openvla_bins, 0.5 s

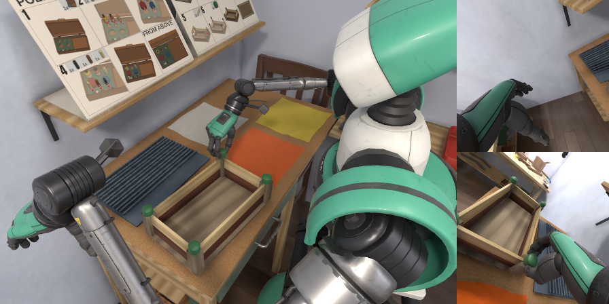R -21 0 1035, -4 78 63, -71 42 -56, 21, tips 15 28 124, 23 64 125, 6 65 126, -10 43 56, -22 42 51. L -287 155 548, 0 76 65, 94 22 -25, 96, tips 15 12 123, 21 -106 124, 4 -106 125, -13 -107 122, -28 -104 102. Base. Camera 1585, 0 -76 -65

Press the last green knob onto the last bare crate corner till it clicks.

128 131 130 128 128 128 17 128 131 127 128 126 128 128 126 127 128 128 128 128 128 128 128 128 128 128 128 128 255 128 128 128 128 128 128 128 128 128 128 128 128 128 128 128 128 128 128
